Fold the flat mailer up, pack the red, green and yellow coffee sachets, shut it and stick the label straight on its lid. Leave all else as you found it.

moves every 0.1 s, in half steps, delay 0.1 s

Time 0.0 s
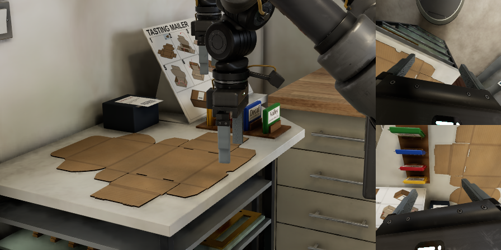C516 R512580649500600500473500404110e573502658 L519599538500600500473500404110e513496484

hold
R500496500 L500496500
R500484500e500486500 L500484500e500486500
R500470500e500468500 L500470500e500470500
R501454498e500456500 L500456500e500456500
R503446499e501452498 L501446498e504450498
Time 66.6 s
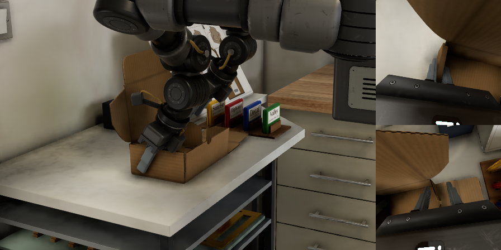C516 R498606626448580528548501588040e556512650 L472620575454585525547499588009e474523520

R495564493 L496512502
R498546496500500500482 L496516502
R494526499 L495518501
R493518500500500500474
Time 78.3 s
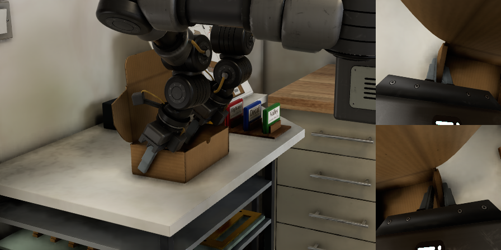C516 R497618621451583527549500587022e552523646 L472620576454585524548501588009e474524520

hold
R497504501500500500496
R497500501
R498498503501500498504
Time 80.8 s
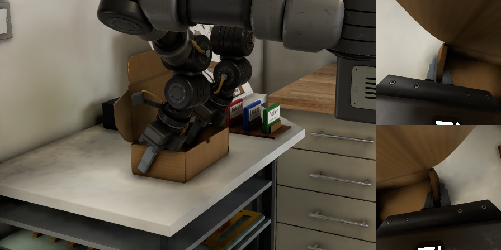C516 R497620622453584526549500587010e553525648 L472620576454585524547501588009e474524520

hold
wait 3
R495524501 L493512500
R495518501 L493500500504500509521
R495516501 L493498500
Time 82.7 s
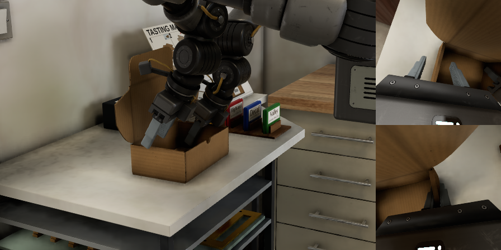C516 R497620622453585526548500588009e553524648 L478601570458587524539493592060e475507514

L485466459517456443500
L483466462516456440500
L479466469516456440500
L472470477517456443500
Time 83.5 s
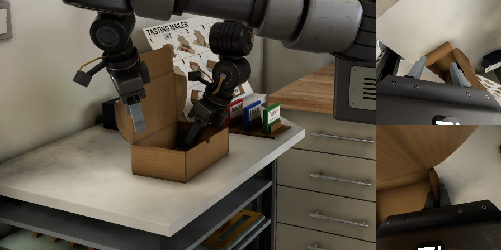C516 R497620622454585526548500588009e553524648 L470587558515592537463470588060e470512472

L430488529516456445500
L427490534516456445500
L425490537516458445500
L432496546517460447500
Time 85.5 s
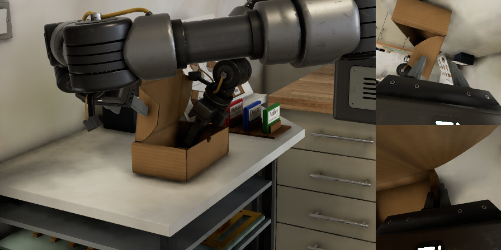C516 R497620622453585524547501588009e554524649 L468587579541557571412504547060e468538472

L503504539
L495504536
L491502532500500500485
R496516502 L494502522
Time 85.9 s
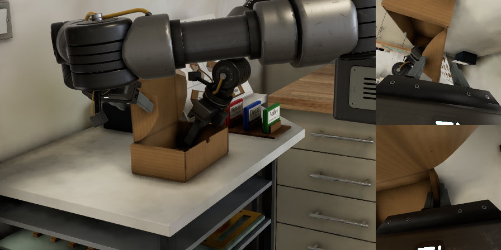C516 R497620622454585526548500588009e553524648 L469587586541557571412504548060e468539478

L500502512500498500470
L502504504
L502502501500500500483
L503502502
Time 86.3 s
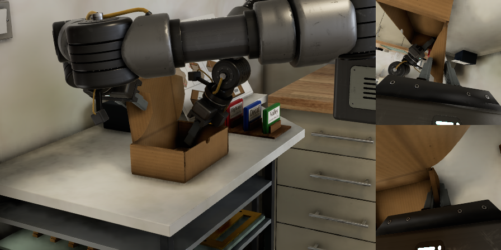C516 R497620622454585526549500587009e553524648 L470587588541557571412504547030e468539481

L502502504500500500483
L504504505
L503504502
L502504504
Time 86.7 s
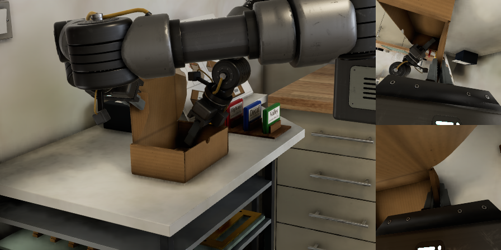C516 R497620622454585526548500588009e553524648 L470587588541557571412503548007e468539480

hold
L501504505
L501504505499498497500
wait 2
R496508502
R496500502503502506521
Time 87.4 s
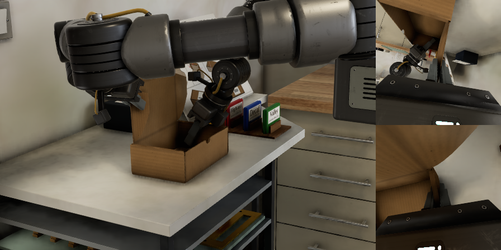C516 R497620622454585526548500588009e553524648 L471587588541557571412504548007e468539480

hold
hold
R497500501
hold
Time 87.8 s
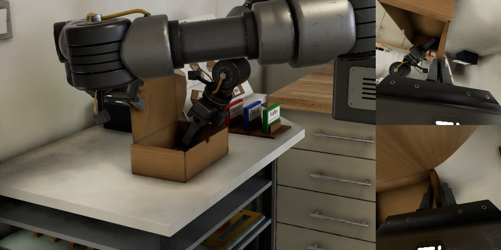C516 R497619622452584526549500587030e553524648 L471587588541557571412504548007e468539480

hold
R502500501
R512474495
R524444491e501452494
R535422488500504500500e507428495
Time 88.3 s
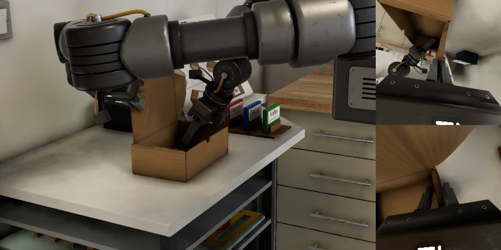C516 R498618622452583527549500587030e553523648 L471587589541557571412504547007e468540480

R543418490497510498514e509424492
R549430512489528496500
R551442536481548493500e530434515
R551456552476560493500e536436518
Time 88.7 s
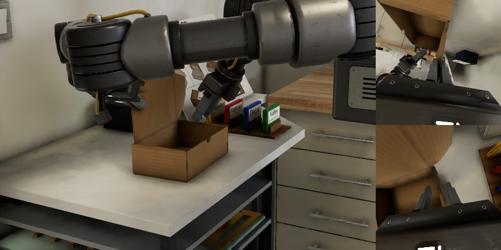C516 R505602621454584528556503583044e555509648 L471587589541557571412504547007e468540480

R549462556474562492500e542446527
R547466555476562490500
R545468558474562489500
R541474561474562492500
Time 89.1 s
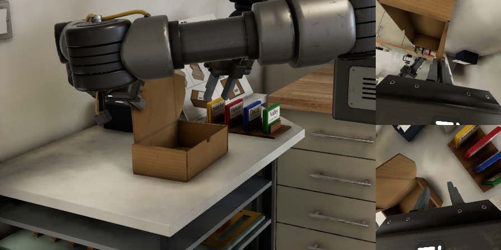C516 R515593631470591529585511552044e564498653 L471587589541557571412504547007e468540480

R538478566474562492500e556482544
R533486570474560492500e553478536
R528492576474560492500
R521502584474560492500
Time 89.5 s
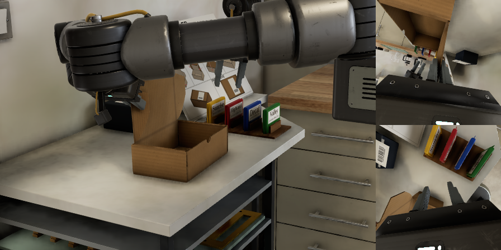C516 R523589644486597521599512509044e575494663 L471587589541557571412504547007e468540480

R517510591474560492500
R513516598474560492500
R510516591476556493500
R507512560486538496500
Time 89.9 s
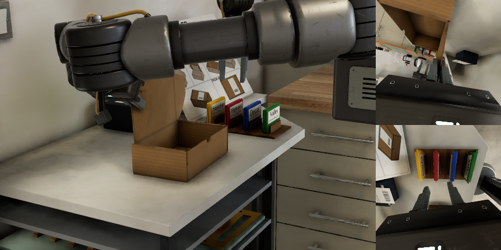C516 R527590662498600506594504466044e584499671 L471587589541557571412504547007e468540480

hold
R499500502
hold
hold
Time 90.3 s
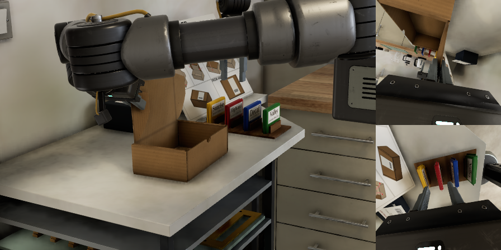C516 R528592669500600500587500451044e586502674 L471587589541557571412504547007e468540480

R502536501501502498500
R502570501501504498500e488538505
R502584501498504499500e487546506
R501574503
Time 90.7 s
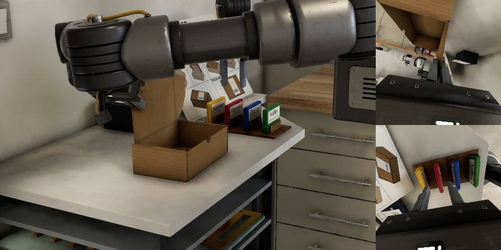C516 R528596669500600500587500450044e584506674 L471587589541557571412504547007e468540480

R502560501500502500500
R503550499
R501530498
hold
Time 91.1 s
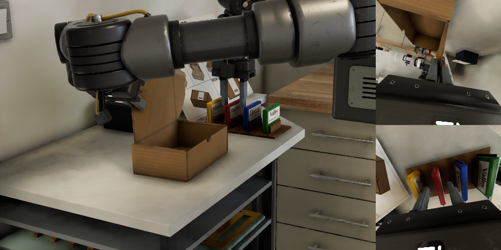C516 R528611670501600500586499449044e582514675 L471587589541557571412504547007e468540480

hold
R500500500500500500464
hold
hold
hold
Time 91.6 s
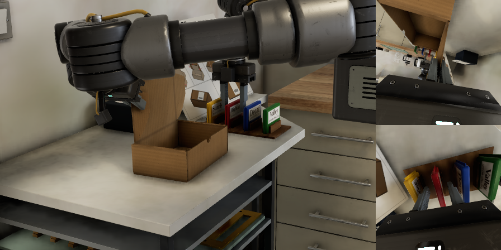C516 R528613670500600500586500448041e582515675 L471587589541557571412504547007e468540480

hold
hold
R498496499
R498484499
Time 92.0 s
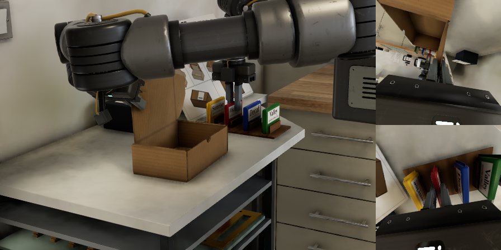C516 R528613670501600500586500449011e582515675 L471587589541557571412504547007e468540480

R500468500
R500448500
R500430500
R500422500
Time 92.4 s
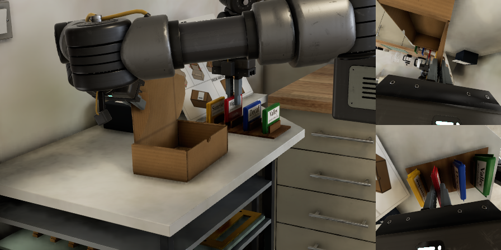C516 R528607670500600500586500449011e583512675 L471587589541557571412504547007e468540480

R500426500e512448491
R500452500e507464492
R500480500
hold
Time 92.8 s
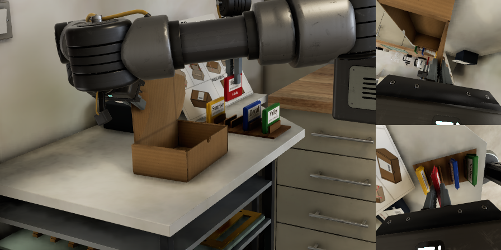C516 R528593670500600500586500449011e586503674 L471587589541557571412504547007e468540480

hold
hold
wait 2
R501498498
R501496498
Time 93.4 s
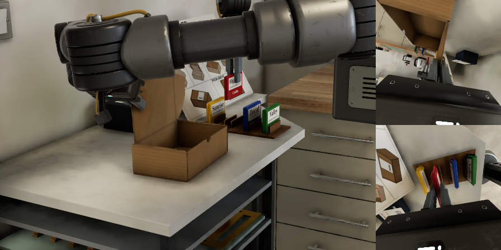C516 R528593670500600500586500449011e586503674 L471587589541557571412504547007e468540480

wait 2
R500500500
hold
R498500492501500503500
R485494454509498517500
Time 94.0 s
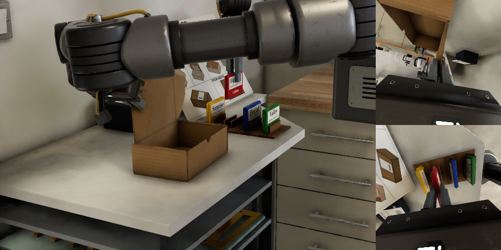C516 R529592669500600500586500448011e586502674 L471587589541557571412504547007e468540480

R470486413517496531500
R461482387520494537500
R456484380518494536500e462480469
R453490382518494533500
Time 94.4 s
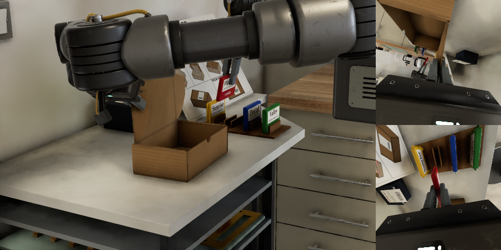C516 R523590652480597511585523452011e586501673 L471587589541557571412504547007e468540480

R449494385515496530500
R446500386513496526500
R443502386511496525500
R443504386510496522500e406498395
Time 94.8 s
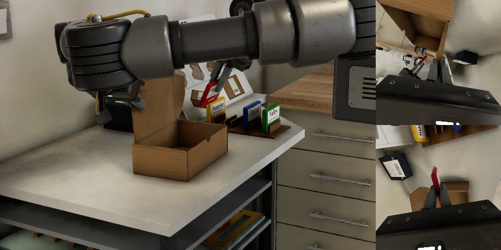C516 R512589629461590520579544458011e571498661 L471587589541557571412504547007e468540480

R442506388510496522500e410500383
R442510392511498520500e417506376
R444522401510498519500e429514376
R447546428507498516500e443536400
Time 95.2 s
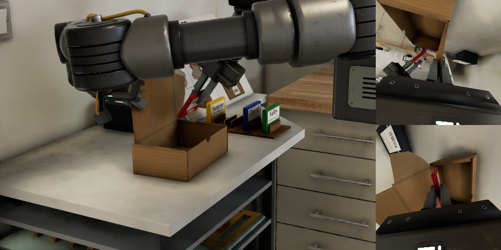C516 R500591607448581526573558464011e553499639 L471587589541557571412504547007e468540480

R453568461506498510500e458560441
R463584492e472572477
R472586509
R484574512
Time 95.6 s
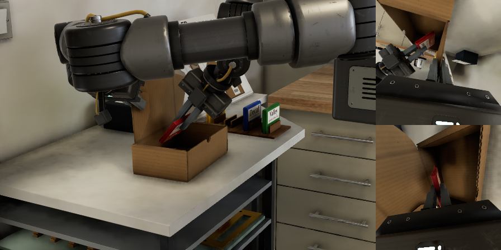C516 R491604599443577528569564466011e543509624 L471587589541557571412504547007e468540480

R494556506e496554511
R498532503e499540513
Re501520510
hold
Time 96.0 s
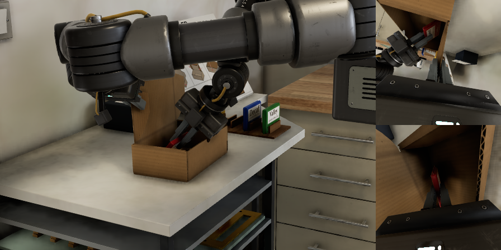C516 R490614600443577528569564466011e542520625 L471587589541557571412504547007e468540480

hold
hold
R502500501500500500533
hold
hold
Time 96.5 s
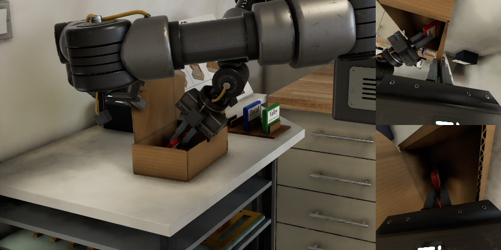C516 R490614600443577528569564466016e542521626 L471587589541557571412504547007e468540480

hold
hold
hold
R504492498
R513476494
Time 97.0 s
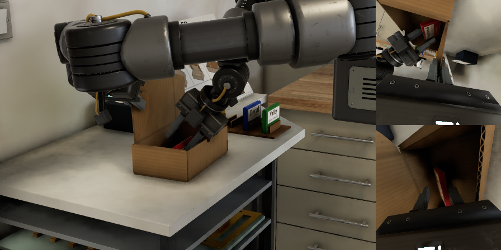C516 R490614600443577528569564466044e542521626 L471587589541557571412504547007e468540480

R522460490
R527454490
R530444496e507448495
R534434506e516420493
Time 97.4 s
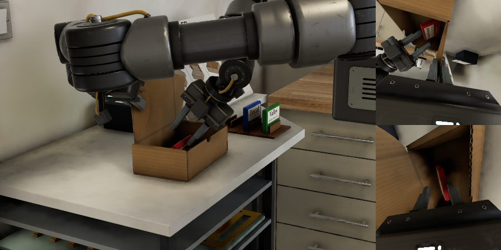C516 R493607599442577528569564467044e543515625 L471587589541557571412504547007e468540480

R540424514e524406498
R544418521e533410510
R555430537497502494500e542436547
R572462560491504483500e556462588
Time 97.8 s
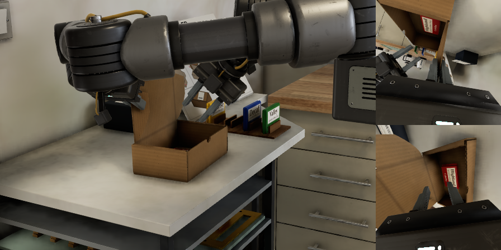C516 R501593601442577528569564467044e547499626 L471587589541557571412504547007e468540480

R587486578486506476500e568478614
R591496585485506475500e581484619
R594496585486506473500
R595498583485506470500
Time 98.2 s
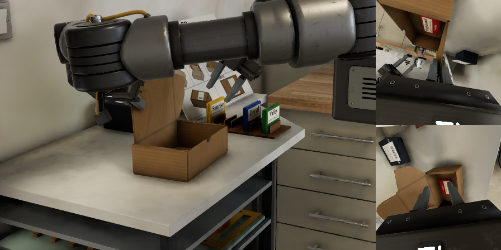C516 R517587614454585523575552460044e560492645 L471587589541557571412504547007e468540480

R592498584485506470500
R589502589482506471500
R582508594483506469500e616516588
R576514597481508468500e610520573
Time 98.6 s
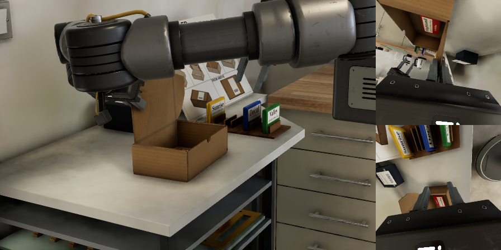C516 R536586630472595515582532452044e581493667 L471587589541557571412504547007e468540480

R567518599482508467500
R564522602482508467500
R550518582486506473500
R526510543
